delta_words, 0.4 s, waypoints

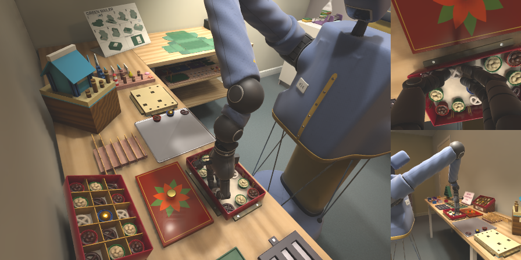R 104 640 453, 0 100 0, -22 0 98, 21, tips 0 -23 176, 15 21 178, -15 21 178. Base. Camera 674, 3 65 76, 100 -5 0

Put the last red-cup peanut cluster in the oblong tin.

R up 4 open 4t500498501i500503501m500501501 B499500500
